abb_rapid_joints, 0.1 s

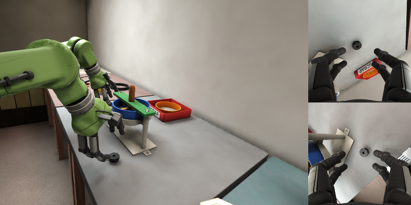R joints -19 -55 23 131 156 82 -36, 306 -119 79, 48 16 -86, -72 -49 -49, 64, tips 18 -40 147, 18 40 147, -18 40 147, -18 -40 146. L joints 0 -36 32 113 152 94 20, 431 194 81, 50 -1 -87, 59 74 33, 65, tips 18 41 147, 18 -40 147, -18 -40 147, -18 40 147. Torso joints 805. Base. Camera 161 -502 355, 56 75 -34, 82 -56 11
T_ROB_R: MoveAbsJ [-19.4,-54.7,23.4,130.8,156.1,82.1,-36.3], vmax, fine, tool0;
T_ROB_R: g_MoveTo 64.4;
T_ROB_R: Set_thumb [18.3,-40.1,146.6];
T_ROB_R: Set_index [18.4,40.3,146.6];
T_ROB_R: Set_middle [-18.4,40.4,146.5];
T_ROB_R: Set_ring [-18.4,-39.9,146.4];
T_ROB_L: MoveAbsJ [-0.5,-36.1,32.0,112.7,151.9,94.1,19.8], vmax, fine, tool0;
T_ROB_L: g_MoveTo 65.1;
T_ROB_L: Set_thumb [18.4,40.9,146.8];
T_ROB_L: Set_index [18.4,-40.2,146.5];
T_ROB_L: Set_middle [-18.4,-40.1,146.9];
T_ROB_L: Set_ring [-18.4,40.0,146.8];
Set_torso [805.2];
Set_base [0.0,0.0,0.0];

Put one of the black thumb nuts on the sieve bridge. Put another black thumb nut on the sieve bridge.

T_ROB_R: MoveAbsJ [-19.2,-52.6,26.1,128.1,153.4,89.4,-41.0], vmax, fine, tool0;
T_ROB_R: g_MoveTo 46.6;
T_ROB_R: Set_thumb [18.3,-29.1,146.6];
T_ROB_R: Set_index [18.4,29.3,146.6];
T_ROB_R: Set_middle [-18.4,29.4,146.5];
T_ROB_R: Set_ring [-18.4,-28.9,146.4];
T_ROB_L: MoveAbsJ [-0.8,-33.9,33.8,109.5,149.2,99.5,17.1], vmax, fine, tool0;
T_ROB_L: g_MoveTo 47.2;
T_ROB_L: Set_thumb [18.4,29.9,146.8];
T_ROB_L: Set_index [18.4,-29.2,146.5];
T_ROB_L: Set_middle [-18.4,-29.1,146.9];
T_ROB_L: Set_ring [-18.4,29.0,146.8];
Set_base [0.2,-0.1,0.0];
